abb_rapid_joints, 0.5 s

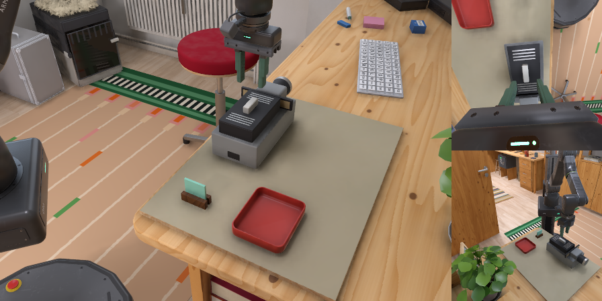R joints -10 46 67 0 67 -33, 654 31 193, 0 0 -100, -68 74 0, 42. Torso joints 456. Base. Camera 366 -717 642, 22 74 -63, 95 -30 -2
MoveAbsJ [-9.8,45.7,67.2,-0.4,66.9,-32.7], vmax, fine, tool0;
g_MoveTo 42.0;
Set_torso [456.2];
Set_base [0.0,0.0,0.0];

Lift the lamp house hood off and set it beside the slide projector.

MoveAbsJ [-9.5,47.9,69.6,-0.4,62.4,-33.0], vmax, fine, tool0;
Set_base [0.0,-0.2,0.0];
